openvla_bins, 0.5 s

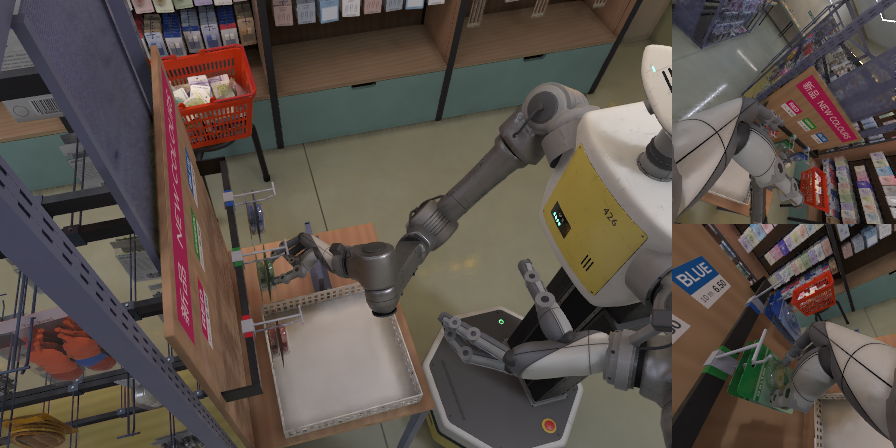R -131 93 1071, -87 47 16, -24 -67 71, 26, tips 13 19 134, 17 74 135, 7 48 68, -11 47 60. L 194 91 641, -44 -62 65, 79 -61 -4, 104, tips 9 10 133, 25 -112 135, 6 -113 135, -11 -113 131. Camera 1252, 0 -57 -82

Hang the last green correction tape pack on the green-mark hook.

128 128 128 128 128 128 69 127 116 130 127 138 130 128 128 128 128 128 128 128 128 128 128 128 128 255 128 128 128 128 128 128 128 128 128 128 128 128
